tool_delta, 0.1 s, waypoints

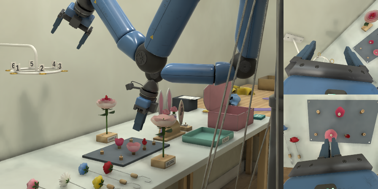R -14 393 1607, -29 95 12, 38 0 92, 10. L -267 51 1555, -51 72 47, 84 53 9, 94. Base. Camera 1296, 0 16 99, 100 0 0

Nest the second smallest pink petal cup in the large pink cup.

R499499515500500500500 L500500500499500501500 B500500500
